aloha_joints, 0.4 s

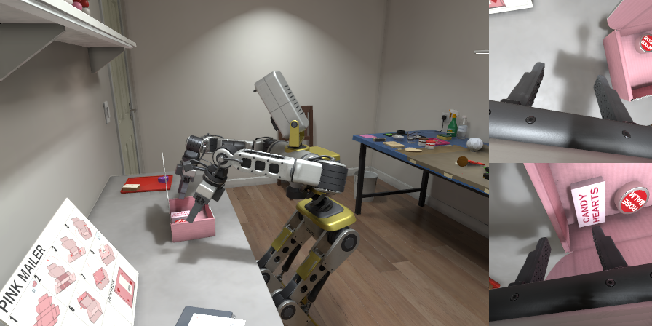R joints 95 27 -78 94 -103 99 -108, 513 -96 897, 33 -4 -94, 13 99 0, 56. L joints 124 54 -108 94 107 -68 7, 535 235 960, 42 -26 -87, -53 -85 0, 66. Torso joints 240. Base. Camera 728 1129 1390, -36 -89 -29, -93 38 -2
[2.158, 0.939, -1.890, 1.637, 1.861, -1.194, 0.118, 0.60, 1.661, 0.468, -1.361, 1.638, -1.800, 1.722, -1.880, 0.51, 0.240, 0.000, 0.000, 0.000]

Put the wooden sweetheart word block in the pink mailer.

[2.158, 0.940, -1.890, 1.637, 1.861, -1.194, 0.118, 0.60, 1.644, 0.753, -1.317, 1.752, -1.710, 1.779, -1.928, 0.51, 0.240, 0.000, 0.000, 0.000]
